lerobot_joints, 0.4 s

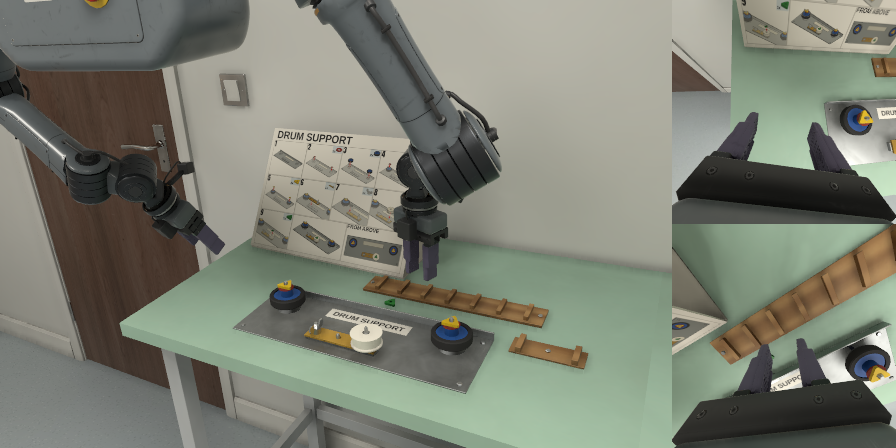R joints 6 30 -23 88 -76 -59 -60, 362 -267 72, 0 0 -100, -41 -91 0, 36. L joints 20 52 -106 120 47 -52 -137, 250 157 123, 54 -16 -83, -28 -96 0, 70. Torso joints 688. Base. Camera -599 -604 608, 81 43 -39, 44 -89 -8
{"right_j1.pos": 6.2, "right_j2.pos": 30.2, "right_j3.pos": -22.6, "right_j4.pos": 87.9, "right_j5.pos": -76.1, "right_j6.pos": -58.8, "right_j7.pos": -59.6, "right_grip.pos": 38, "left_j1.pos": 19.9, "left_j2.pos": 51.6, "left_j3.pos": -105.9, "left_j4.pos": 119.6, "left_j5.pos": 46.8, "left_j6.pos": -51.7, "left_j7.pos": -136.9, "left_grip.pos": 74, "t1.pos": 687.7, "forward.pos": 0.0, "left.pos": 0.0, "turn_left.pos": 0.0}

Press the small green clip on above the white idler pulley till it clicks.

{"right_j1.pos": 7.7, "right_j2.pos": 31.8, "right_j3.pos": -32.6, "right_j4.pos": 89.9, "right_j5.pos": -71.8, "right_j6.pos": -57.3, "right_j7.pos": -81.7, "right_grip.pos": 38, "left_j1.pos": 19.9, "left_j2.pos": 51.6, "left_j3.pos": -106.0, "left_j4.pos": 119.7, "left_j5.pos": 46.9, "left_j6.pos": -51.8, "left_j7.pos": -137.0, "left_grip.pos": 74, "t1.pos": 687.2, "forward.pos": 0.0, "left.pos": 0.0, "turn_left.pos": 0.0}
